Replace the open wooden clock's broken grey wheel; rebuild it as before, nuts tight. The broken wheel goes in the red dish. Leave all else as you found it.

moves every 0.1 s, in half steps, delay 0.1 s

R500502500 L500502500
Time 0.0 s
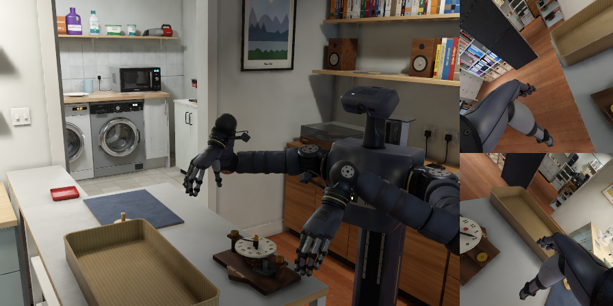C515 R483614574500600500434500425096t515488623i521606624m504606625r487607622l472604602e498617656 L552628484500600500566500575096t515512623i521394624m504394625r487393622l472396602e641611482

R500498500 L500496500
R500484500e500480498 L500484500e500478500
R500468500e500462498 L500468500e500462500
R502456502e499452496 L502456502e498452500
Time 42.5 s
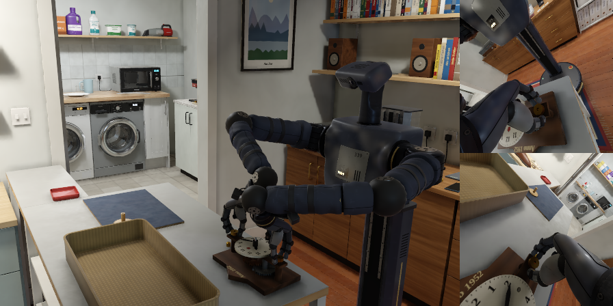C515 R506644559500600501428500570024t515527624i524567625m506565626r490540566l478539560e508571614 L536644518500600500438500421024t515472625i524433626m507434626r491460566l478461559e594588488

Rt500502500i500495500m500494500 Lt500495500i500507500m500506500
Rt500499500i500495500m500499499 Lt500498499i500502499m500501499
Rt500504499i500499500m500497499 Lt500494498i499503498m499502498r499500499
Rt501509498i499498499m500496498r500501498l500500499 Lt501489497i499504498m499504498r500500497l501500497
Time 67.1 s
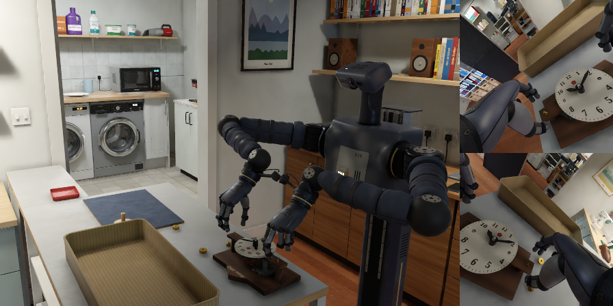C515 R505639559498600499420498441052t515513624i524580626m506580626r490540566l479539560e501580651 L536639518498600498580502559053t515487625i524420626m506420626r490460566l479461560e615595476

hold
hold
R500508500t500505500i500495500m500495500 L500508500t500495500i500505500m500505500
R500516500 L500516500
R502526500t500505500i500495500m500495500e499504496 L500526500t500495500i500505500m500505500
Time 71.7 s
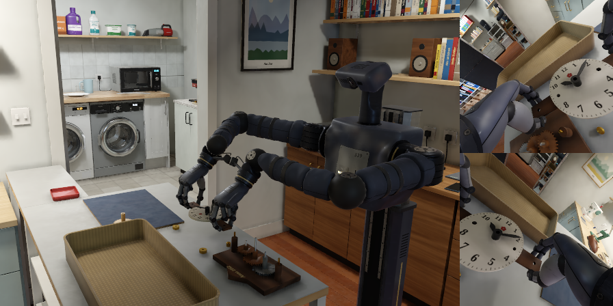C515 R466636596498600498416498445028t514523624i524566626m506566626r490543556l478542551e511583688 L494636553499600498584502554028t516476625i523433626m506433626r490457556l478458551e573593513

R451544546 L448544542e472516560
R459558538500502500500 L456558534
R468566530 L465568526
R474568522 L474570520
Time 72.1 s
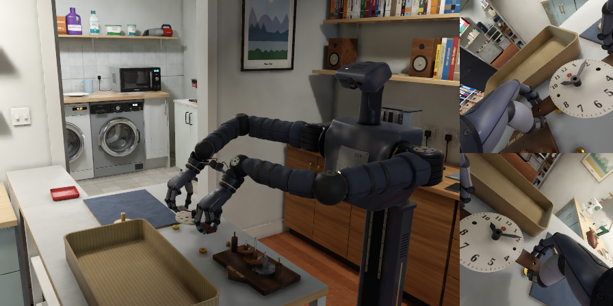C515 R455646605499600499415498447028t514523624i524566626m506566626r490543556l478542551e513586690 L483646562498600498585502553028t516476625i523433626m506433626r490457556l478458551e568598526

R485562514 L484564512
R495552505 L495554503
R500538502 L500540500
R502526500 L502528498
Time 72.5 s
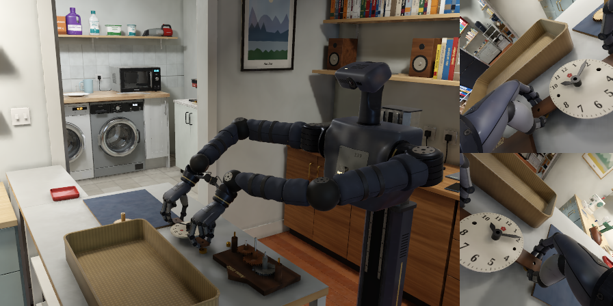C515 R452659608499600499415498447028t514523624i524566626m506566626r490543556l478542551e512590689 L480659565498600498585502553028t516476625i523433626m506433626r490457556l478458551e567605530

R500514500 L502514498500500500500
hold
R500504500
hold
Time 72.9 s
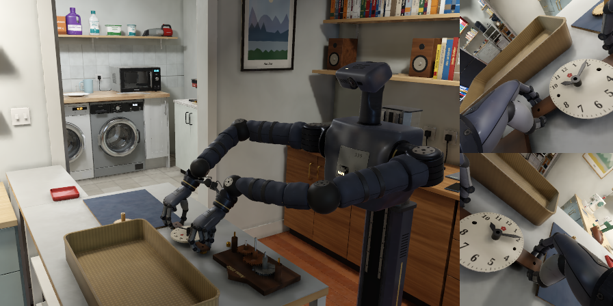C515 R452661608498600498415498447028t514523625i524566626m506566625r490543556l478542551e512590689 L480661565498600498585503553028t516476625i524433626m506433625r490457556l478458551e567606531

Rt500507499i500496499m500497499 Lt500493499i500504499
Rt500502500i500499500m500499500 Lt500498500i500501500m500501500
Rt500499500i500501500m500501500 L500506498t500501500i500499500m500499500
Rt500498500i500502500m500502500 Lt500502500i500498500m500498500
R500502500t500497500i500503500m500503500 L500502500t500503500i500496500m500496500
R500486500t500496500i500504500m500504500 L500486502t500504500i500495500m500495500
R500468498i500507500m500506500r500498504l501498502 L500468502t500503500i500494500m500494500r500502504l501502503e497474495
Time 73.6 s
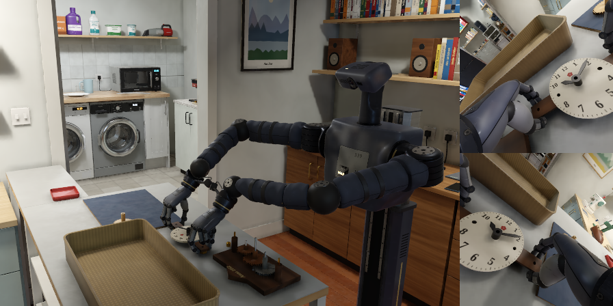C515 R452661608499600499415498447034t514520625i524569626m506569626r490543556l478542551e512590689 L480661565498600498585502553035t516479625i524430626m507430626r490457556l478458551e567605530

R502458498t500499500l501498506 L500458500t500501500r500501504l501503505e498470492
R504456499t501501500r500498507l500499504 L502452498m500498500r500502507l500501503e498468490
R505452495l500499502 L509448494r500501504l500501505
R511452487i500500499r500500504l500500502 L519442483500502500500r500500503
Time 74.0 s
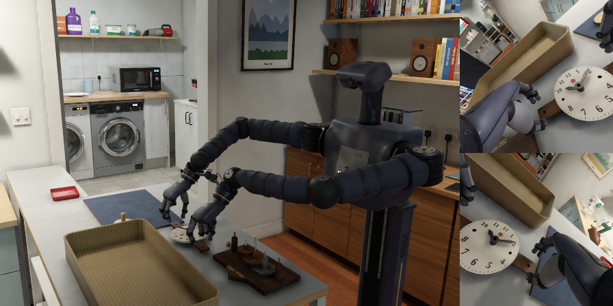C515 R453651608498600498415498447041t515519625i524575626m506574626r490540562l479540556e513587691 L480651564498600498585503553041t516481625i524425626m507425626r490459562l478460555e567599528

R525466474500496500500r500500502e499482496 L543450462r500500502l501501504
R540482460500490500500r500500502l500500502 L565458440502504500500r500500502
R555488445502486500500l500500502 L573464432502504498500r500500502e546476406
R567488434502486500500 L575466432500504498500r500500502e554476410
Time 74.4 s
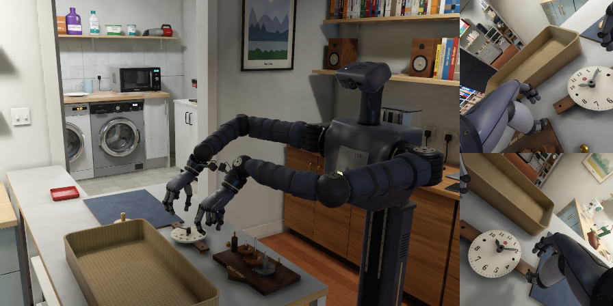C515 R459645602498600498418498443041t515519625i524575625m506574626r490540565l478539558e512585689 L491640555498600499586503551041t516481625i524425626m507425626r490459565l479461559e574594510

R571486431500484500500 L577470433500504498500e562482412
R573486430500484498500 L577474431502504498500e567484417
R573484430500484498500 L578482429502504498500
R572486428502484500500 L580490429500504498500
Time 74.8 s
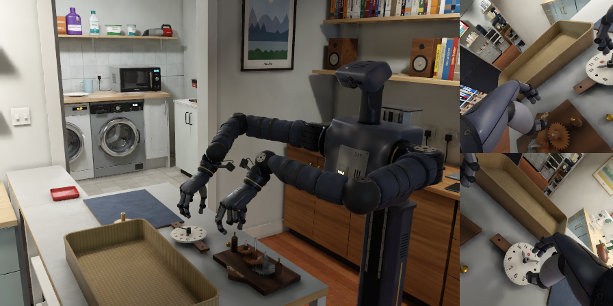C515 R475641586499600499425499433041t515519625i524575625m506574626r490540566l478539559e508582681 L507633540498600499587502549041t516481625i524425626m507425626r490459566l479461560e589592492

R572486428502486500500 L580496429500504498500
R573486430500486500500 L580504429e591494439
R573486430500484498500e483480442 L578506429502504498500
R573486430500484498500 L578506429502506498500
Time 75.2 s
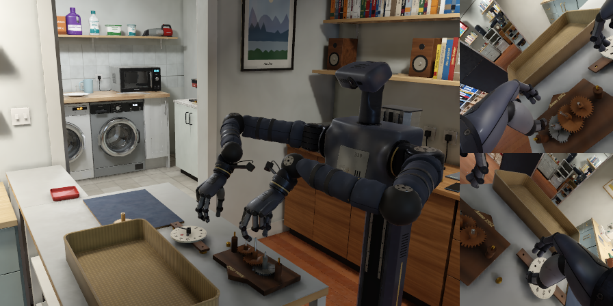C515 R491637570499600499434499425041t515519625i524575625m506574626r490540566l478539559e503580668 L525632524498600499589502546041t516481625i524425626m507425626r490459566l479461560e609591478

R571486431500484500500 L580508429
R571486431500484500500 L578510429500504498500
R566486436500486500500 L575508432500504498500
R557490444500488500500e498482435 L570508437500504498500
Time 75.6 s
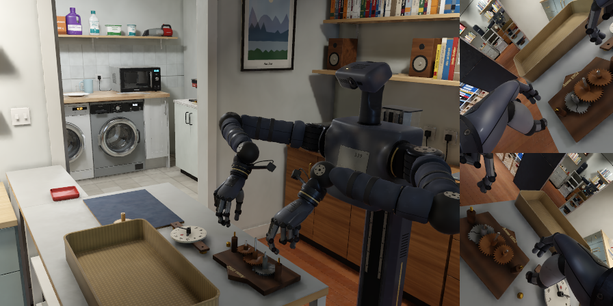C515 R507634555499600500443499418041t515519625i524575625m506574626r490540566l478539559e501578652 L543634508499600499590501543041t516481625i524425626m507425626r490459566l479461560e634593471

R539502463500492498500 L555506451
R522512479500496498500 L536504469500502500500
L515504486
R500506500
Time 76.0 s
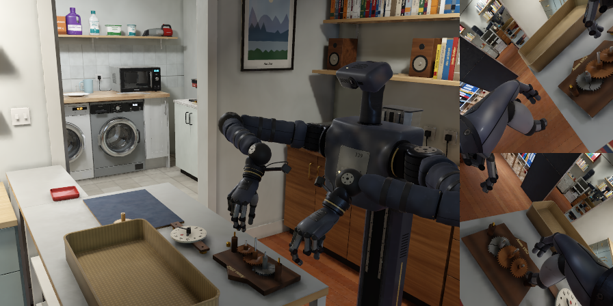C515 R515634548500600500447500415041t515519625i524575625m506574626r490540566l478539559e501577645 L554634499499600499591501541041t516481625i524425626m507425626r490459566l479461560e648592470

L500502500
hold
R500504500t500505500i500497501m500495500
R500510500t500506500i500496501m500494500
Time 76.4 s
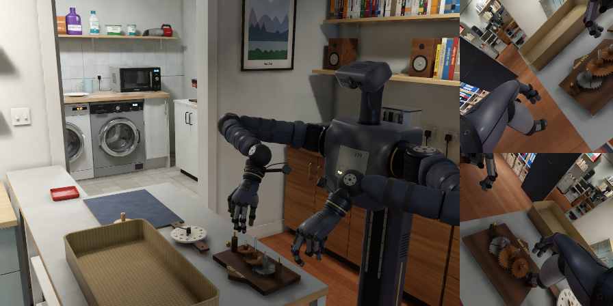C515 R514634548500600500447500415040t515519625i524575625m506574626r490540566l478539559e501577645 L554634499500600499591501541041t516481625i524425626m507425626r490459566l479461560e648592470

R500520502t500506500i500495500m500494500
R500534502t500505500i500493500m500494500
R500542500t500505500i500494500m500494500
R500546500t500505500i500494500m500494500
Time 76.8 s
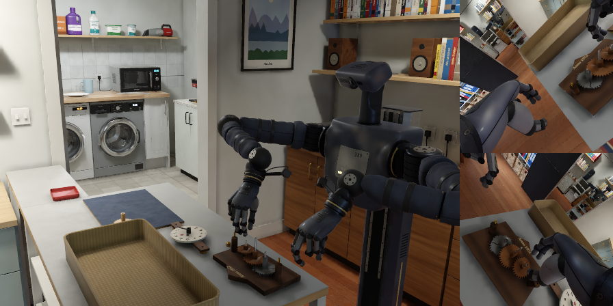C515 R514639548500600500447500415025t515527625i524568626m506566626r490540566l478539559e500581645 L554634499500600499591501541041t516481625i524425626m507425626r490459566l479461560e648592470

R502546500t500505500i500494500m500494500
R502540500t500505500i500494500m500494500e499512496
R500532500t500505500i500494500m500494500
R500522500t500505500i500493500m500494500
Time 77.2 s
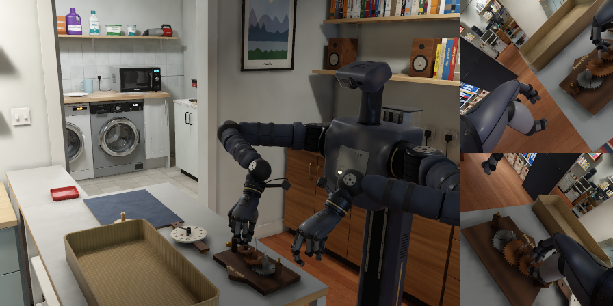C515 R515648548500600500447500415011t515533625i524560626m506558626r490540566l478539559e500585644 L554634499500600499591501541041t516481625i524425626m507425626r490459566l479461560e648593470

R500514500i500493500m500499500
Rt500501499
R500506502t500507498i499497499m500496498
Rt501511496i498496497m500493497r500500497l501500498
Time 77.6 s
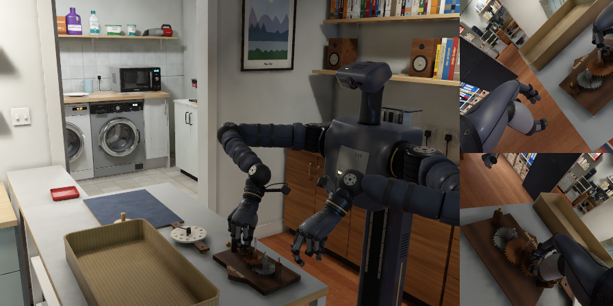C515 R515650548500600500447500415007t515534625i525555627m506556626r490540566l478539559e500586644 L554634499500600499591501541041t516481625i524425626m507425626r490459566l479461560e648593470

Rt501510497m500494498
Rt501510497r500500497l501500497
Rt500507498i499496499m500496498r500500497
R500500500l500500498
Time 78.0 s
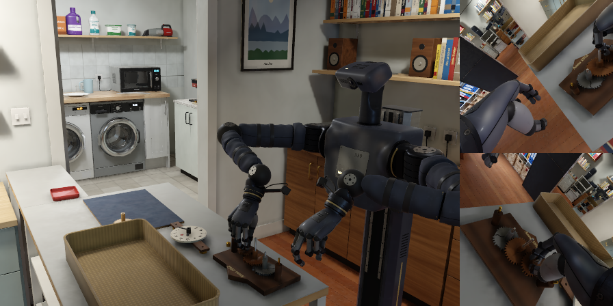C515 R515651548500600500447500415005t515535624i524556625m506555626r490540562l479540556e500586644 L554634499500600499591501541041t516481625i524425626m507425626r490459566l479461560e648593470

R500484500r500500497l500500498
R500464500r499501498l500501498
R500450500
R502444500
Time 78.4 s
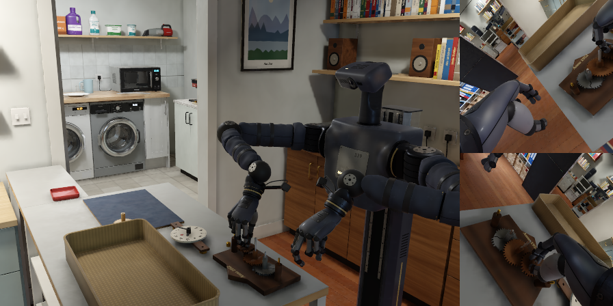C515 R514645548500600500447500415006t515535624i524556626m506556626r490541559l479540554e500582645 L554634499500600499591501541041t516481625i524425626m507425626r490459566l479461560e648593470

R502444500e503462505
R500444500e505462503
R498442502e506462507
R497444507 L497502503
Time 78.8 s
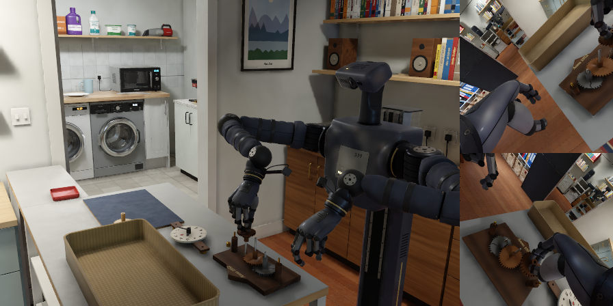C515 R514632548500600500447500415006t515535624i524556626m506556626r490541559l479541554e501575646 L554634499500600499591501541041t516481625i524425626m507425626r490459566l479461560e648592470

R491464525500506500500 L487500517500502500500
R482488547500514500500 L473498535500504500500
R472508568500520500500 L457498553500506500500e433492503
R467522581500524500500 L444496568500508500500
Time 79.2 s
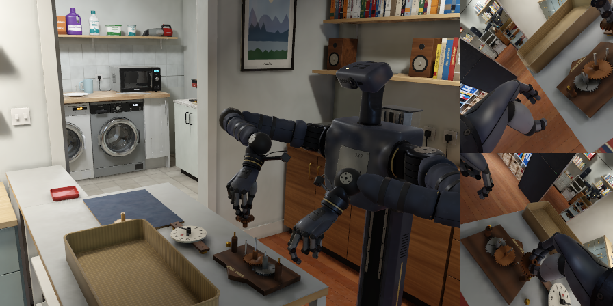C515 R512626555500600500442499419006t515535624i524556626m506556626r490541559l479541554e502573655 L549634504500600500592500539041t516481625i524425626m507425626r490459566l479461560e639592470

R466532588500526500500 L437496578500510500500
R467536589502526500500e516514578 L436496580500510500500
R468542585502524500500e519516576 L436496580500510500500
R469548581500524500500e522524571 L438496580500512500500
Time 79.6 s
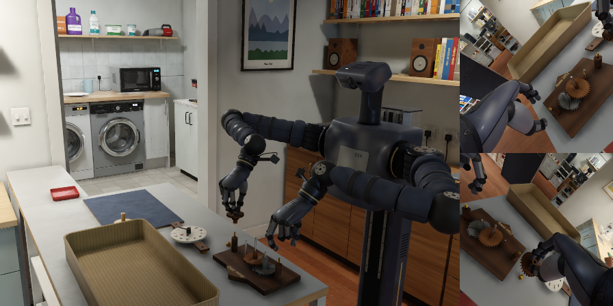C515 R504632574500600500427500432006t515535624i524556626m506556626r490541559l479541554e505578673 L535633521500600500595500532041t516481625i524425626m507425626r490459566l479461560e616592475

R469552581500524500500e526528568 L439498575500510500500
R470552576502524500500e525526566 L445502568500508500500
R476548567502520500500e524518554 L461510548
R481542553500518500500e522514542 L479518525500502502500
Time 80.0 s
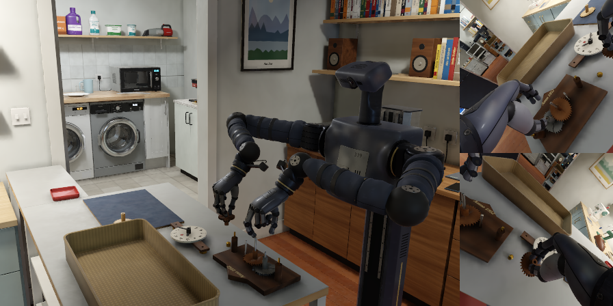C515 R497643592500600500416500446006t515535624i524556626m506556626r490541559l479541554e511584687 L523632537501600499597500526041t516481625i524425626m507425626r490459566l479461560e600592483

R489544533 L494514510500502502500
R494548518502504502500
R495540507
R498530502
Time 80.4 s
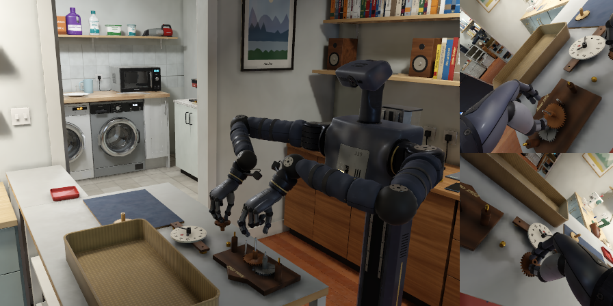C515 R495653599500600500412500452006t515535624i524556626m506556626r490541559l479541554e512587690 L521634539500600499597500525041t516481625i524425626m507425626r490459566l479461560e599592484

R500516500
R502506500
hold
hold
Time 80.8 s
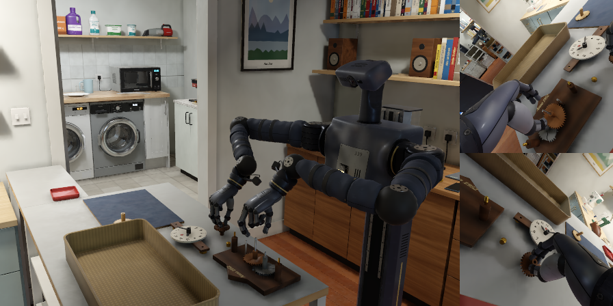C515 R495655599500600500412500452006t515535624i524556626m506556626r490541559l479541554e512588689 L521634539500600499597500525041t516481625i524425626m507425626r490459566l479461560e599593484

Rt501505499i499497499m500497499 L500514500t499495500i500506500m500505500
Rt500502500i500499500m500499500 L500526500t499494500m500506500
Rt500499500i500501500m500501500 L500538500t500494500i500507500m500506500
R500500498t500498500i500502500m500502500 L498546498t500495500i500507500m500506500
